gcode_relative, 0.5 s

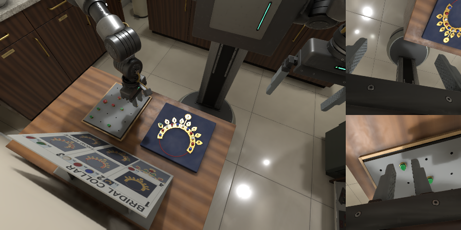R 473 -297 71, 1 0 -100, 99 -11 1, 26. L 500 180 383, 0 0 -100, 0 -100 0, 110. Base. Camera 826 -6 679, -49 -17 -85, -37 93 3

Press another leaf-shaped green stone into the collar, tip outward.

T1 G91 G1 X-3.7 Y-9.0 Z-9.0 A0.0 B0.4 C1.0 S26.3
